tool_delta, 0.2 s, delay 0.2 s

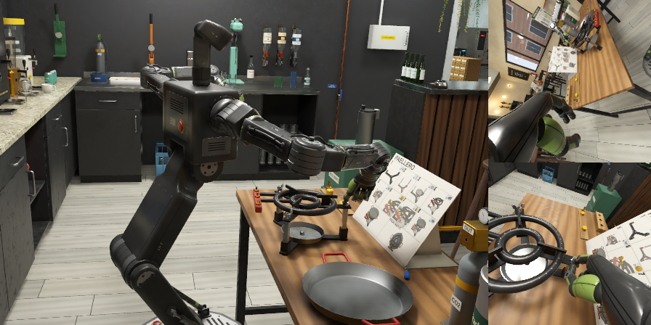R 372 578 1494, -27 95 -12, 18 18 97, 0, tips 33 78 94, 25 107 123, 5 40 64, -10 38 58, -22 38 54. L -15 423 2234, 38 90 18, -61 10 79, 26, tips 16 -26 125, 24 -67 125, 6 -67 125, -10 -40 66, -21 -39 60. Base. Camera 734, 1 28 96, 100 -5 0

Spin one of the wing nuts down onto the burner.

R506523497500500499500t500500500i505499500m500500501r500500500l500499501 L500500500500500500499t500501500i500500500m500500501r500499499l500500500 B500500500
